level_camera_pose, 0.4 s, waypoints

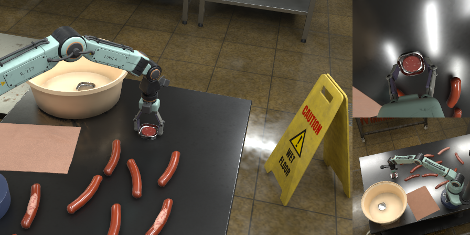R -34 889 1113, 0 100 0, 97 0 -22, 58. Camera 906, 3 60 80, 100 -5 0
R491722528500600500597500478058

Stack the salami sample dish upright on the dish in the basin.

R491718528500600500597500478056
